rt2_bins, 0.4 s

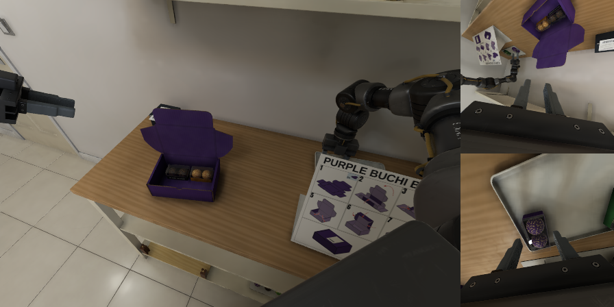R 445 -606 62, -15 14 -98, -70 -72 1, 63. L 619 138 420, 8 -84 -53, 100 9 0, 28. Base. Head -24 46. Camera 124 -33 672, 64 -28 -72, -40 -91 0

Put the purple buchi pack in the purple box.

0 125 131 109 128 128 128 109 128 128 128 128 128 128 191 128 128 128 128 128
